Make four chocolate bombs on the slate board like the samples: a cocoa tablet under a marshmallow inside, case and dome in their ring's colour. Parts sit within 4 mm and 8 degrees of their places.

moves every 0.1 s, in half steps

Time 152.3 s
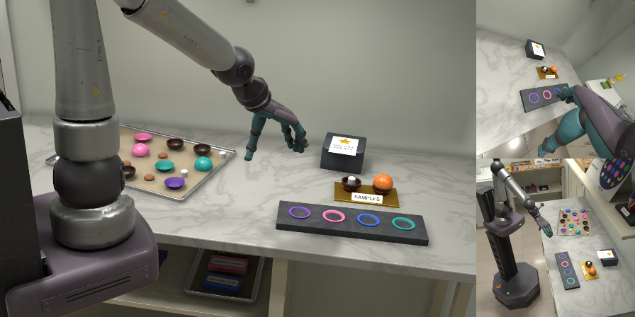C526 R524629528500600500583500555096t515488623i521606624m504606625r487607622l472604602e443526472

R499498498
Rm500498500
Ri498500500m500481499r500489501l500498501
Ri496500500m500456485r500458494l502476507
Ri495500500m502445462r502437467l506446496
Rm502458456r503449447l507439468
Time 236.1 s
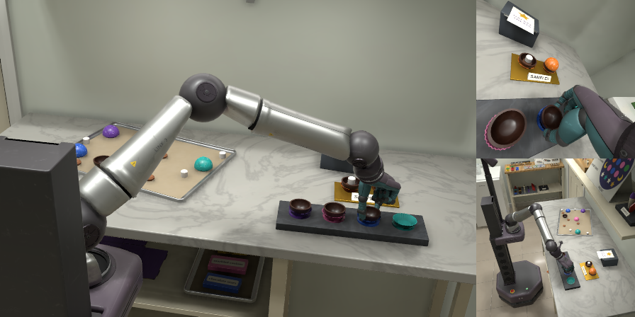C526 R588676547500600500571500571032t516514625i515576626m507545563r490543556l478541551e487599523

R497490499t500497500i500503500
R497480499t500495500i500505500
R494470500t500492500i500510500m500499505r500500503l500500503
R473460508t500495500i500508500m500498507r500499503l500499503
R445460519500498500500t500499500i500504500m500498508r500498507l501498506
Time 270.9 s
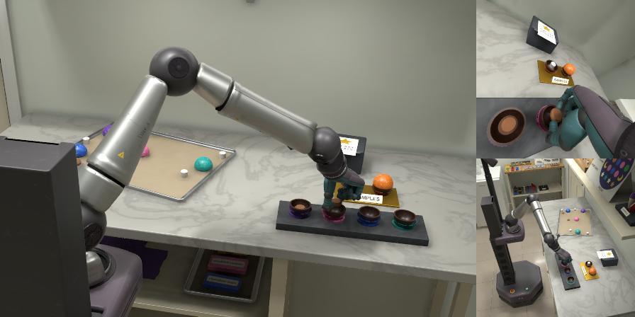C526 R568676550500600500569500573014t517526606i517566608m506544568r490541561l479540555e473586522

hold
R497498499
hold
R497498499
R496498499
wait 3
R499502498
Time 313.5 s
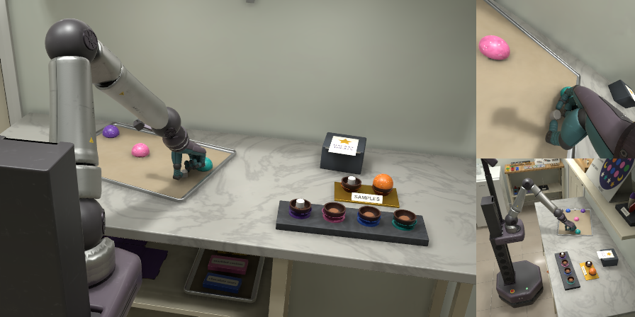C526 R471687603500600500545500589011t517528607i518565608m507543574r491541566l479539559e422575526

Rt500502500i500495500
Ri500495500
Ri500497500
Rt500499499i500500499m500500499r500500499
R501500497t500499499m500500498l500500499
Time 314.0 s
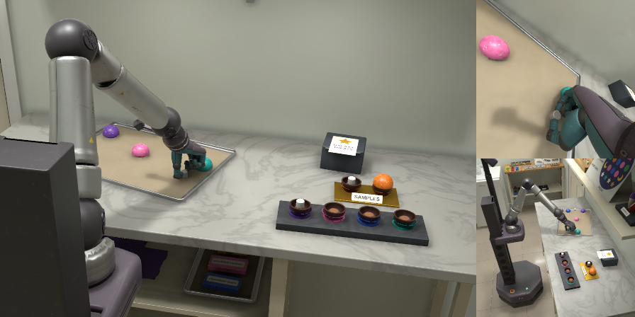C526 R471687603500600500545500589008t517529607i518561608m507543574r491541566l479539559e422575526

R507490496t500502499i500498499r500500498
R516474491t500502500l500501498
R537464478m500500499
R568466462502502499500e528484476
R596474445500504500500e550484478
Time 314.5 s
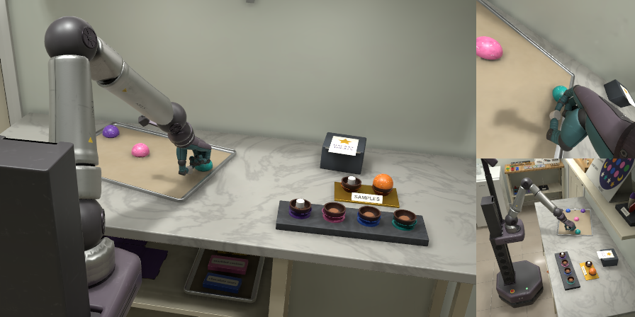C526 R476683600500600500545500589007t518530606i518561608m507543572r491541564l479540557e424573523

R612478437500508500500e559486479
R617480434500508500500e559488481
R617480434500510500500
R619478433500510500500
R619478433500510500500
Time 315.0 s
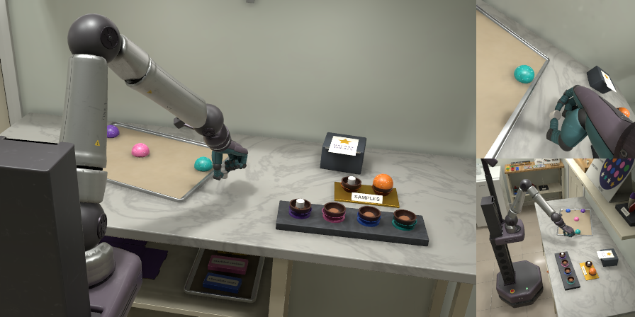C526 R502678586500600500551500586007t517530606i518561608m507543572r491541564l479540557e437571519

R619478431500510500500
R619478431500510500500
R619478431500510500500e551512503
R619478433500510500500e552516507
R617480434500508500500e555520508
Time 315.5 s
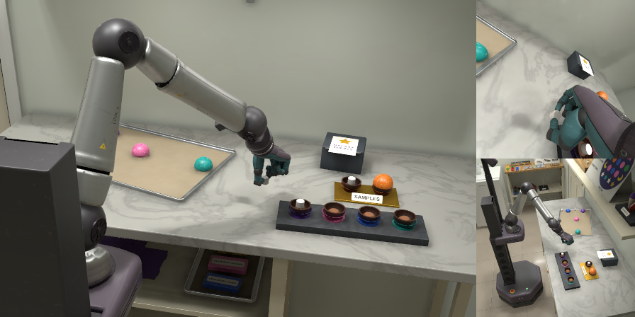C526 R528674572500600500557500582007t517530606i518561608m507543572r491541564l479540557e448572519

R617482434499508498500e561522508
R617486432501510497500e565526507
R617488432502510499500
R615494432502510499500
R610500436500508500500
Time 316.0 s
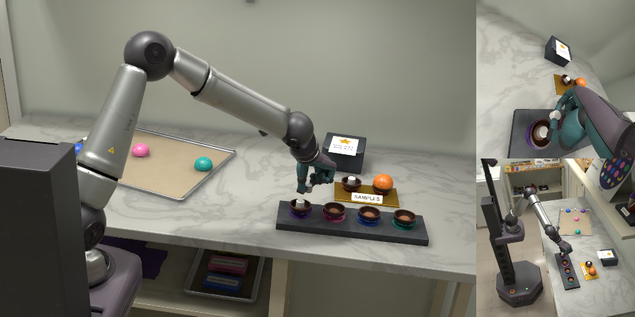C526 R554671557500600500563500578007t517530606i518561608m507543572r491541564l479540557e463578520

R591510448500506500500
R562522464500504500500
R533524479
hold
hold
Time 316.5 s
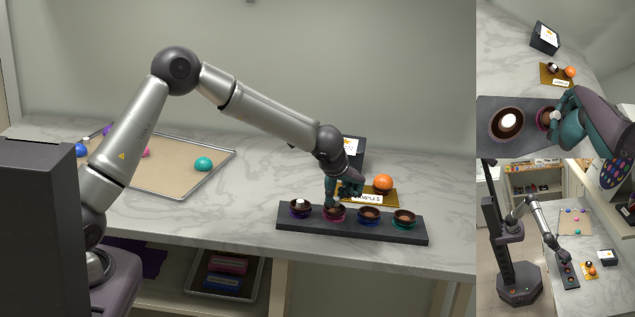C526 R568674550499600500565500576007t517530606i518561608m507543572r491541564l479540557e474584519

hold
R497498499
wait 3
R497498499
R496498499
hold
hold
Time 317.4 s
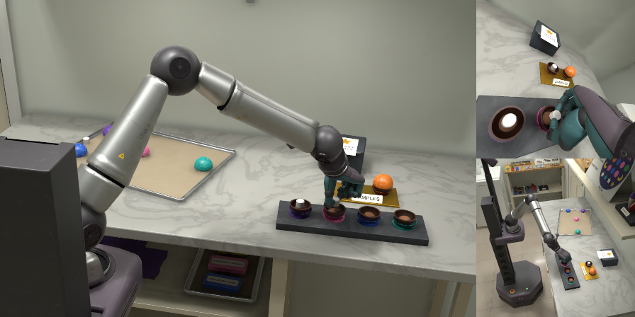C526 R568675550500600500565500576007t517530606i518561608m507543572r491541564l479540557e474584519

hold
R499506498
R500512500
R500516500
R499514498
hold
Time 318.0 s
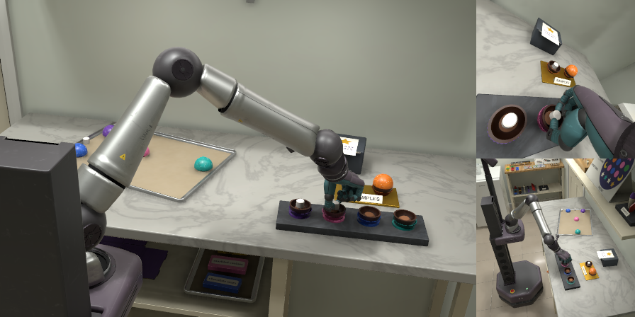C526 R568678550500600500565500576007t517530606i518561608m507543572r491541564l479540557e475585520

hold
hold
hold
R497496499i500499500
R499494498t500499500i500501500
R499490498t500496501i500503500
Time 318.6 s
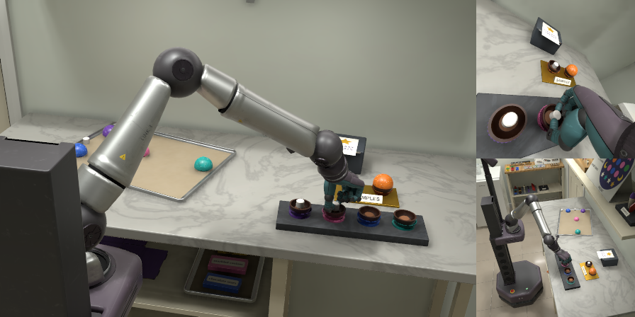C526 R568678550500600500565500576007t517530606i518561608m507543572r491541564l479540557e475585520

R499482498t499494501i499505500
R494472500t499494501i499507500m500500501r500500501l500500501
R471464509500494500500t500498500m500500502r500500502e471480501
R443464520500488500500t500500499l500500502e455470497
R409470531500478500500e442458489
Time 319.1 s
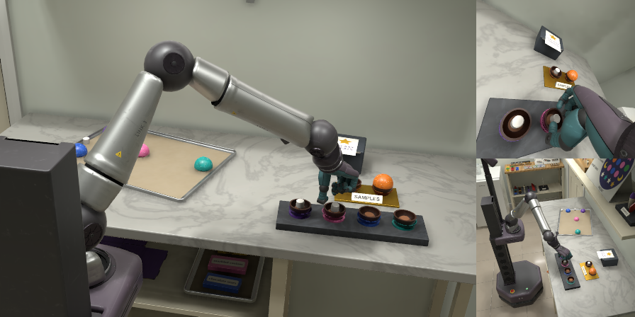C526 R562672552500600500562500579017t517524607i517569608m507543573r491541566l479540559e471582519

R388474537500472500500l500499501e435452481
R375480542500466500500m500500501e431452475
R371486545500466500500e435458474
R371490545500466500500e438462471
R371494545501466502500e443466472
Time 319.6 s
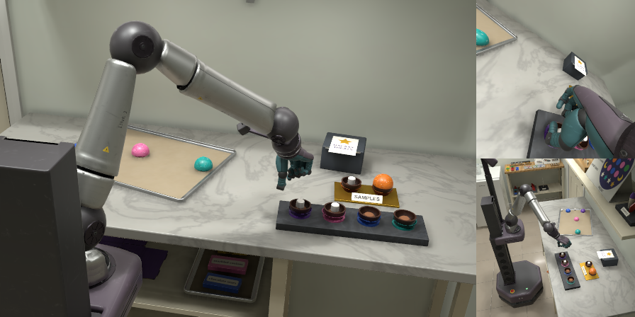C526 R538668561500600500543500590017t517525606i517569608m507543574r491541566l479539559e456572514

R371496543501466502500e447472471
R371498543501464502500e451476471
R371498543500464500500
R373500544500466500500
R371502545500466500500
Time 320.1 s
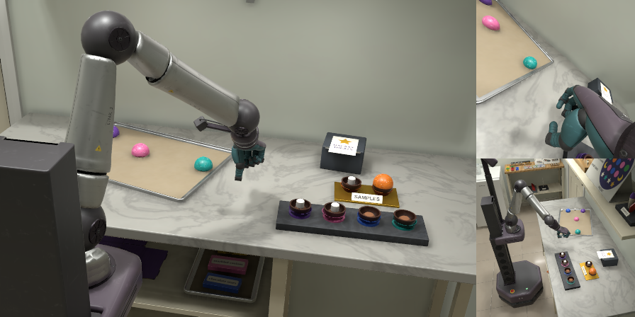C526 R507668572500600500515500599017t517525606i517569608m507543574r491541566l479539559e445566507

R373502544500466500500
R373504542501466502500
R373504542501466502500
R371506545501466502500
R371506545500466500500
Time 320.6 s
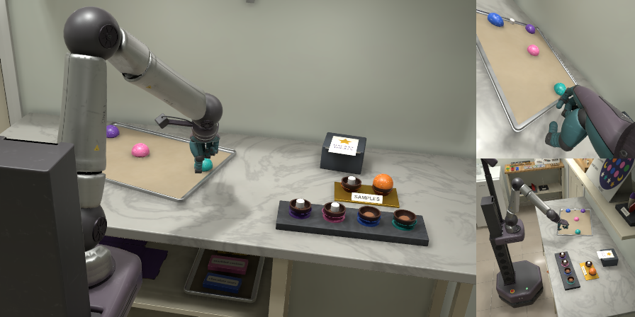C526 R478669582500600500489500599017t517525606i517569608m507543574r491541566l479539559e439564503

R373508544500466500500
R375508542500466500500e476502512
R375508542500466500500
R373508542500466500500
R373510544501466502500
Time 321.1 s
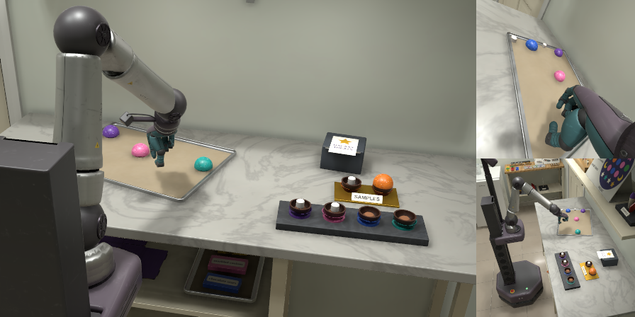C526 R450672591501600500463501593017t517525606i517569608m507543574r491541566l479539559e434564505

R373510544501466502500
R373510544501466502500
R373510544500466500500
R375512542502466499500
R375512542503466501500e471522547
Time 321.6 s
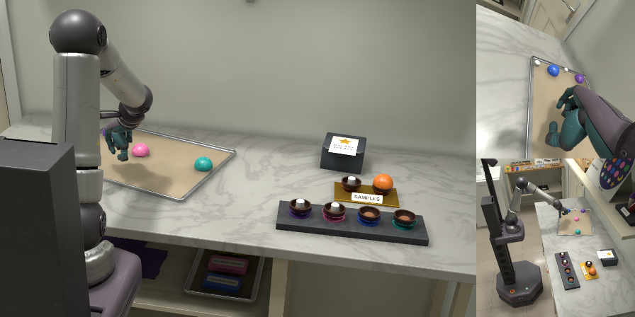C526 R422674602501600500440501580017t517525606i517569608m507543574r491541566l479539559e430567513

R375512542501466502500
R373512544501466502500
R373514544500466500500
R377516543502466499500
R382520539500468500500
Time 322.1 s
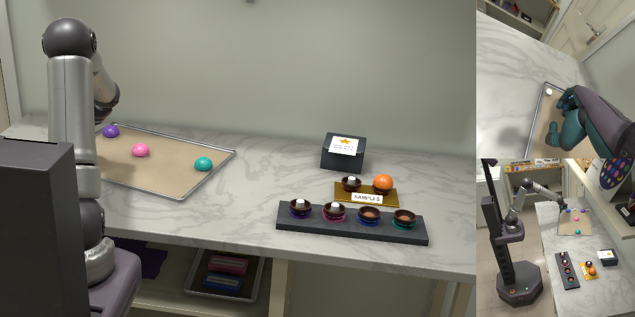C526 R394678612501600500421501562017t517525606i517569608m507543574r491541566l479539559e422574524

R394522536501472502500
R420526527501480502500
R447526517503488501500
R473520508503494501500
hold
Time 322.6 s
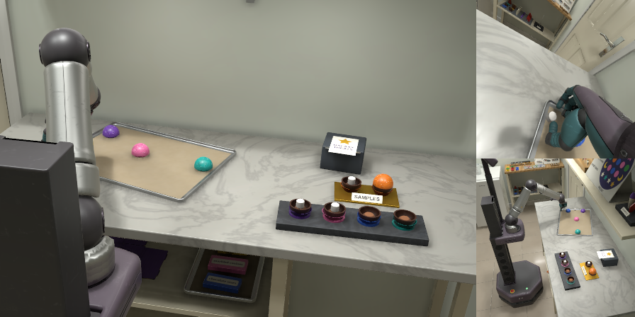C526 R379683617500600500414500552017t517525606i517569608m507543574r491541566l479539559e417582533

hold
hold
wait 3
R505498496
hold
hold
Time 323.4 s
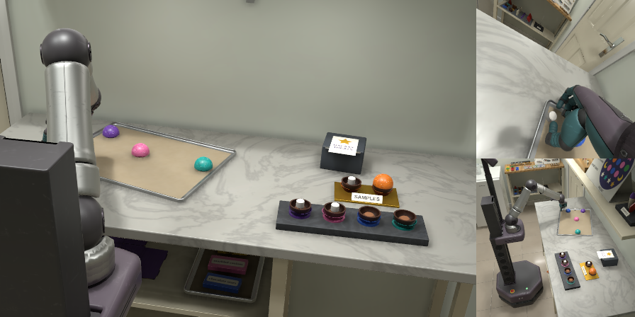C526 R380683617500600501414500551017t517525606i517569608m507543574r491541566l479539559e417582534

hold
R501508497e491506505
R503518497
R503522497
R504518499
R502508499500500500500
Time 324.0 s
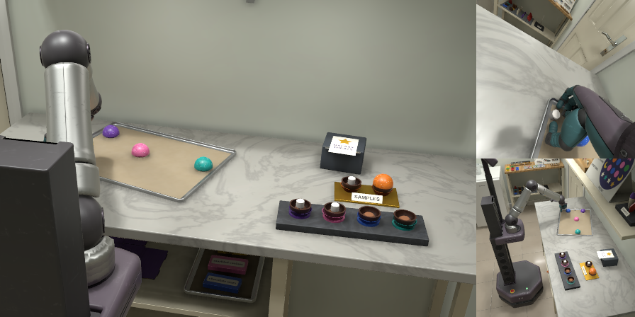C526 R380687617500600500414500551017t517525606i517569608m507543574r491541566l479539559e417583535

hold
hold
hold
Rt501505500i501495500
hold
Ri501495500
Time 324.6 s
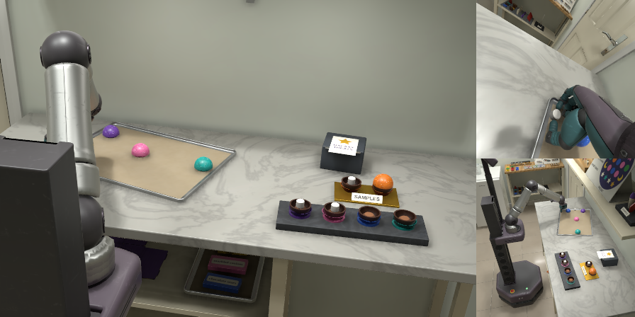C526 R380687617500600500414500551012t517528606i518565608m507543574r491541566l479539559e417583535

Rt500502500i500495500
Ri500495500
Rt500502500i501495500
Rt500499499i500499499m500500499
Rm500500498r499500499l500500499
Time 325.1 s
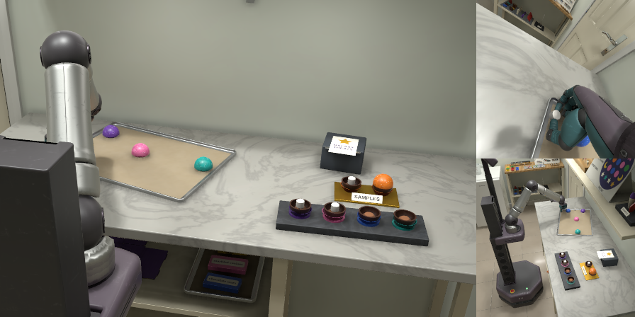C526 R380687617500600500414500551008t518529607i518561609m507543574r491541566l479539559e417583535

R503496497r499500498
R511482494t500502500i500498500m500500498l500501498
R526466490
R559460479500504500500
R590466467500508500500
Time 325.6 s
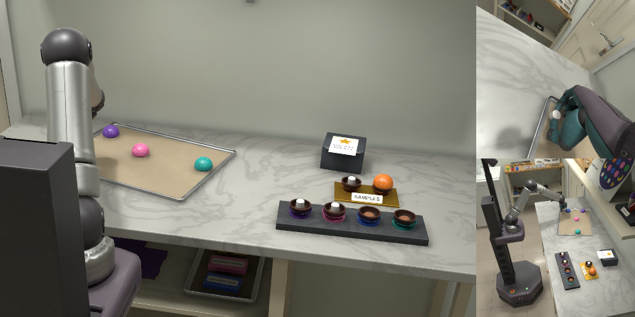C526 R384683615500600500414500552008t518530606i518561608m507543572r490541564l478540557e419580532

R615472460500512500500
R625476456500516500500
R629480455500518500500e541468456
R630482455500518500500e535472458
R630484453500518500500
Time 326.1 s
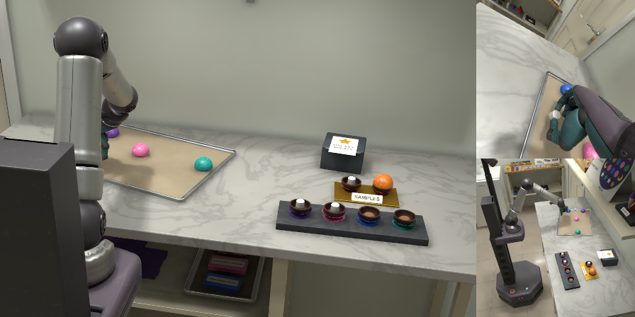C526 R408679607500600501420500560007t518530606i518561608m507543572r490541564l478540557e429573523

R630484453500518500500
R630484455500520500500
R630484455498520501500
R630484455498520501500
R630486455499518498500
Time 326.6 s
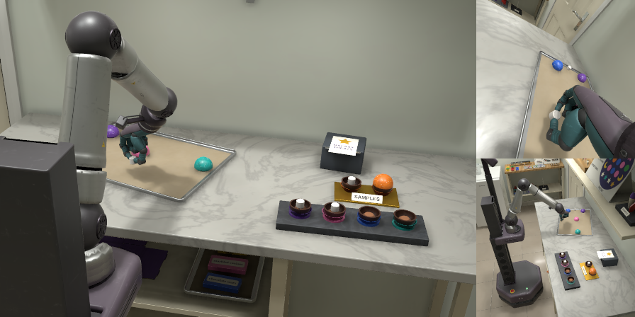C526 R436675598500600501430499572007t518530606i518561608m507543572r490541564l478540557e437568515

R630486455499518498500
R630486455500518500500e524498488
R630486455500520500500
R629486455500518500500
R628488453500518500500
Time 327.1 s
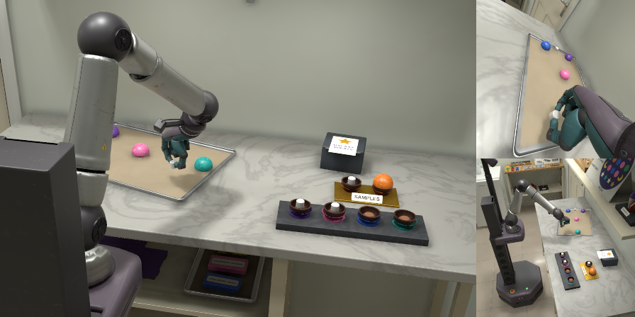C526 R465672588500600501441499581007t518530606i518561608m507543572r490541564l478540557e443568512

R628488453498518501500
R630488455498520501500
R630488455499520498500
R630490455499520498500
R628490453500518500500
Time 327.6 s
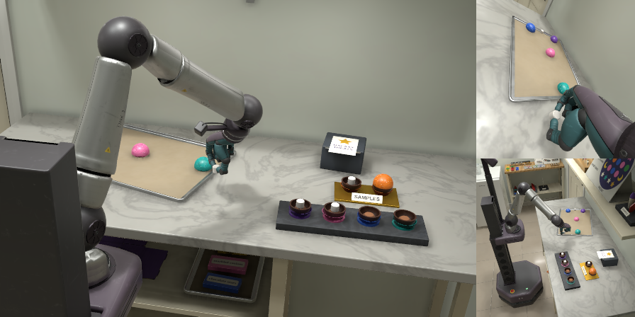C526 R494670579500600500454500589007t518530606i518561608m507543572r490541564l478540557e452570512

R628492453500518500500e551524515
R630492453500518500500e555528516
R629492455500520500500e559532515
R629494455500520500500e564536509
R630494455500520500500e567540506
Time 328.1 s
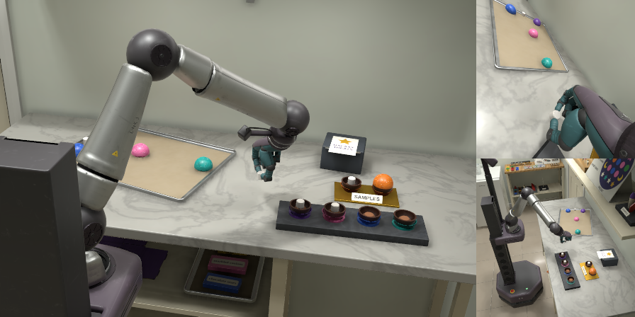C526 R523668569500600500467500594007t518530606i518561608m507543571r490541564l478540557e465576515

R628496453499518498500e570542503
R628498453499520498500e575548499
R628500453501520497500e578552496
R629502455502520499500e581560491
R629502455502518499500e584568486
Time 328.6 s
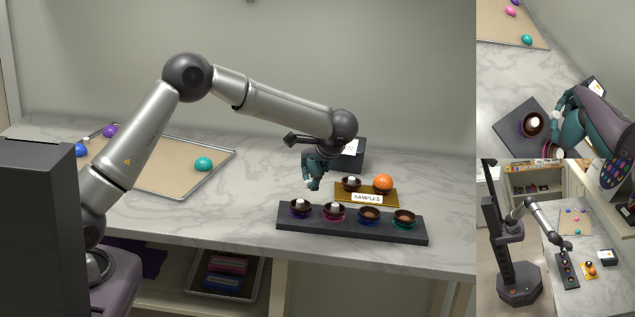C526 R552668559500600500481500598007t518530606i518561608m507543571r490541564l478540557e482587515

R629506455500518500500
R626508454500518500500
R620514456499518498500
R607518460501516497500
R579524471501512497500
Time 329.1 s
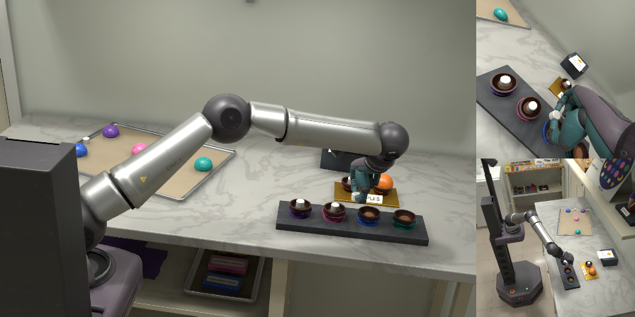C526 R582671549500600500496500600007t518530606i518561608m507543571r490541564l478540557e501606509

R551528482502508499500
R524520490
hold
R501500497
hold
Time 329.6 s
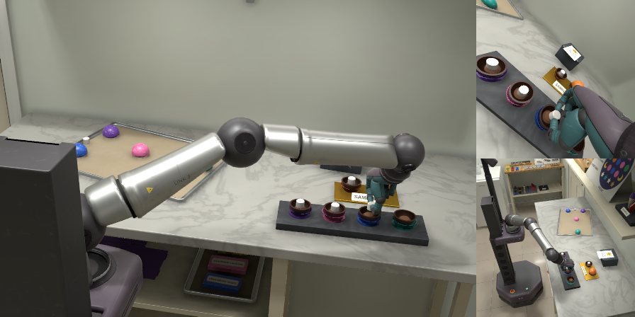C526 R589675547500600500499500600007t518530606i518561608m507543571r490541564l478540557e507615505

hold
hold
hold
R496498499
R494498500
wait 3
R498504501
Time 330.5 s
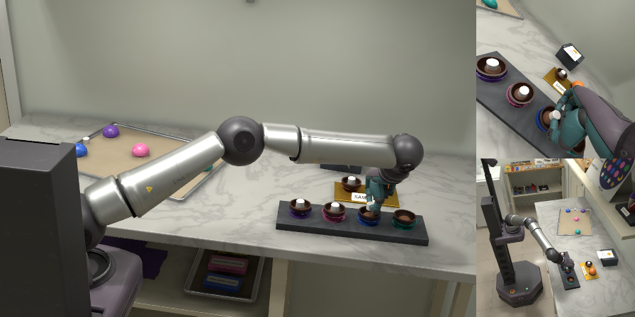C526 R589675547500600500499500600007t518530606i518561608m507543571r490541564l478540557e506614505

R499510503
R499516503
R498514501
hold
hold
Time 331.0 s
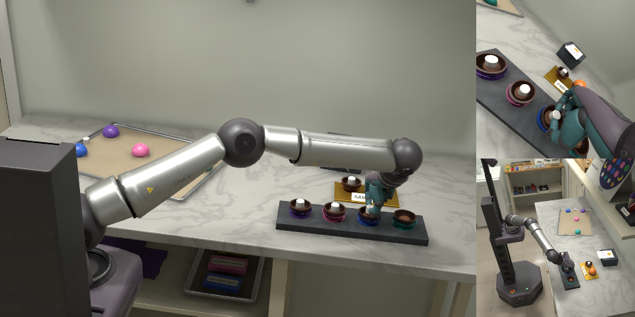C526 R589678548500600500499500600007t518530606i518561608m507543571r490541564l478540557e507615506

hold
hold
Ri500499499
R497496499i500499500
R497494499t500498500i500502500
R497490499t500495501i500505500
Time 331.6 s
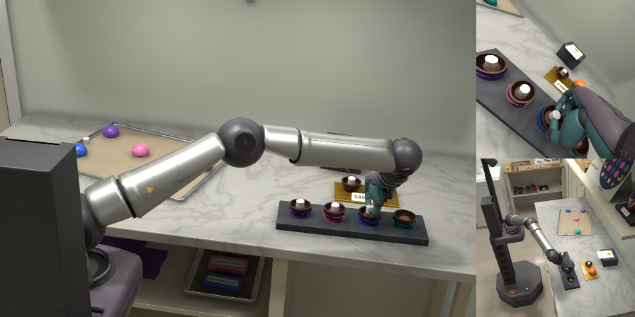C526 R589678548500600500499500600008t517530606i518561609m507543572r490541564l478540557e506615506

R499482498t499492501i499509499m500500501r500500501l500500501
R496472499t499495500m500500502
R474464510t500499499i499504499r500500502
R445460526500502500500l501500501e450428535
R415464544500506500500m499500501e421404550
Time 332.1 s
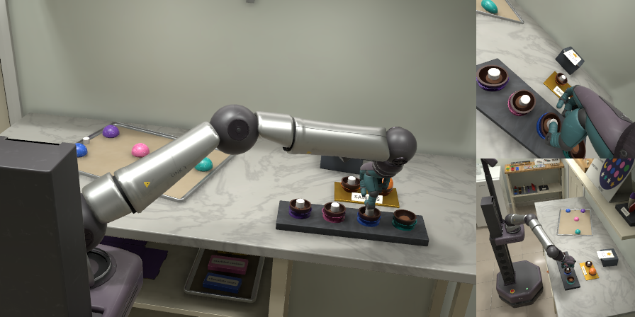C526 R584671550500600500500500600018t517524606i517569607m507543573r490541566l478540559e503609508

R393472553500508500500t500501500
R382480558500508500500l500499501
R378484559498506501500
R377488562498508501500
R377492562500508500500e403434524
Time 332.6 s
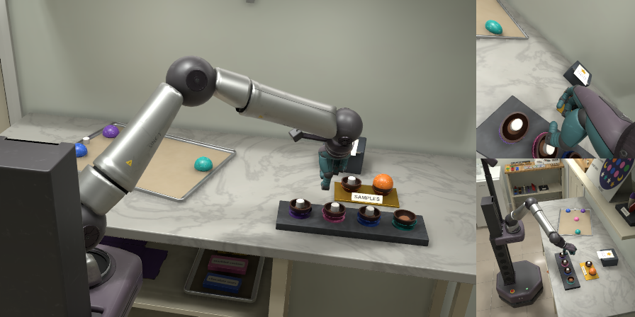C526 R561668562500600500506500600017t517525606i517570607m506543574r490541566l478539560e482588517

R377494562500508500500
R378494559500508500500
R379496561500508500500
R379498561500508500500
R379500561500508500500
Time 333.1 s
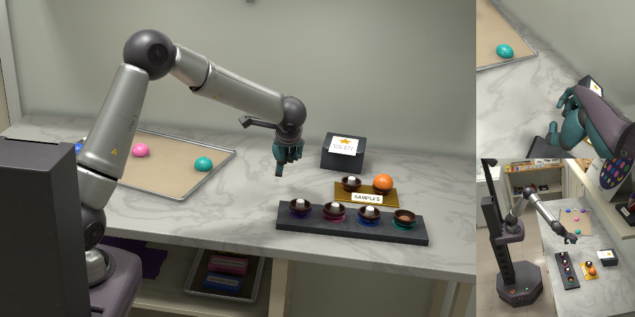C526 R534667576500600500512500599017t517525606i517570607m506543574r490541566l478539560e461577518

R379500561500508500500e422470499
R379500561500508500500e424476499
R379502561500508500500e429480499
R381502561500508500500e432484496
R381504561500508500500
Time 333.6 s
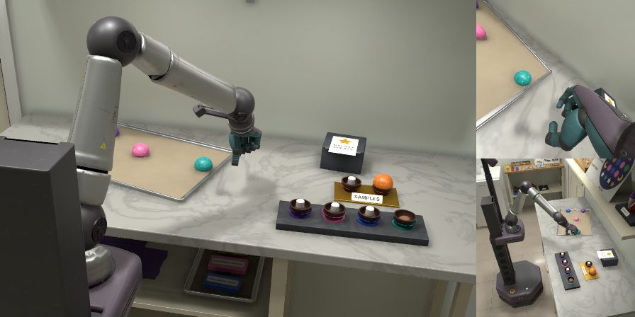C526 R505668591500600500519500598017t517525606i517570607m506543574r490541566l478539560e445571518

R381504561500506500500
R379506561500506500500
R379506561500508500500
R381506563500508500500
R381508561500508500500e425512522
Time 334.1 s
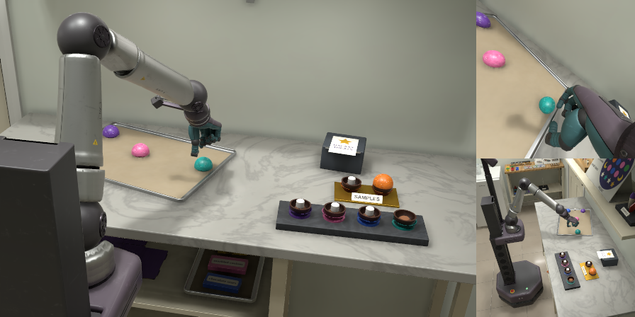C526 R481669604500600500524500597017t517525606i517570607m506543574r490541566l478539560e431570518

R381508561500508500500e417518524
R381510561502508499500e412524526
R381510561502508499500
R381510563500508500500
R381510563500508500500
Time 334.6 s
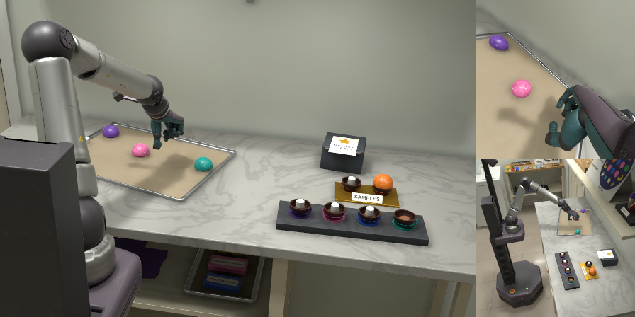C526 R452672619500600500531500595017t517525606i517570607m506543574r490541566l478539560e412576524

R383510562500508500500
R383510560500508500500
R383510560503508501500e406568521
R381512561501508502500
R381514561501508502500
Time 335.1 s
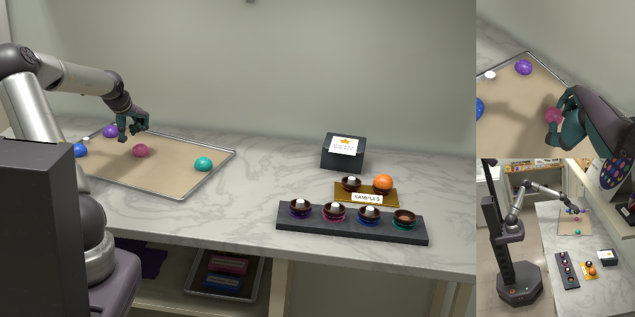C526 R428674632500600500536500593017t517525606i517570607m506543574r490541566l478539560e391589529

R383514560500508500500
R385516559502508499500
R385516559502508499500
R390520556500508500500
R401522550500506500500
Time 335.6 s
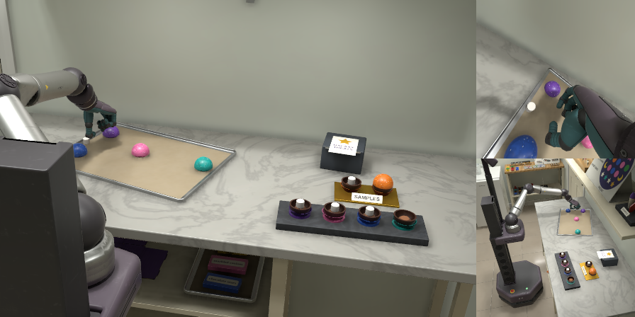C526 R399679646500600500542500591017t517525606i517570607m506543574r490541566l478539560e378607534

R426528538500504500500
R452528526503504501500
R476520512
R490510503
hold
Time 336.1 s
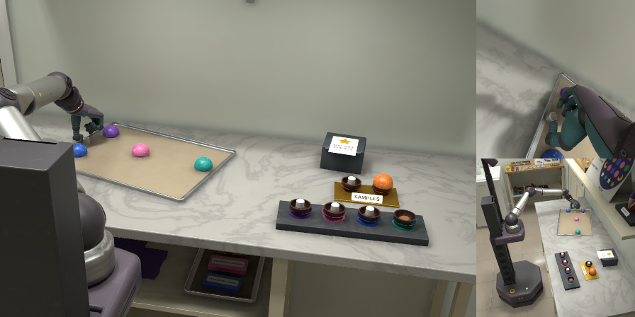C526 R390683651500600500544500590017t517525606i517570607m506543574r490541566l478539560e376616537

hold
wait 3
R503496497
R505496496
hold
hold
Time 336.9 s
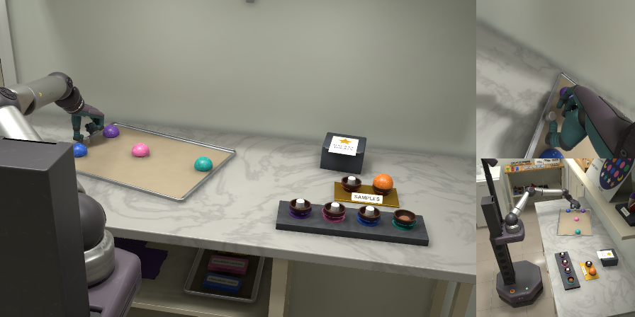C526 R391683651500600500544500590017t517525606i517570607m506543574r490541566l478539560e376616537

hold
R501510497e495514504
R501518497
R499522498
R499516498
hold
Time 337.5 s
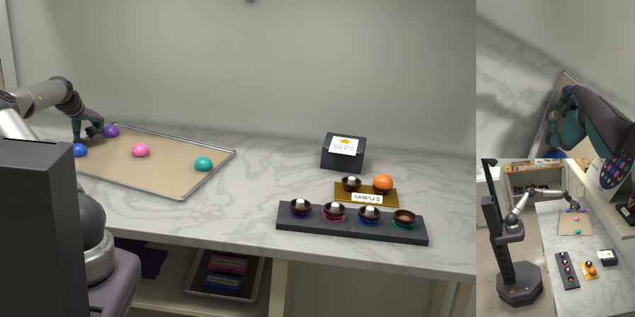C526 R391687651500600500544500590017t517525606i517570607m506543574r490541566l478539560e375618538

R501504497
hold
hold
hold
Rt500505500i500496500
hold
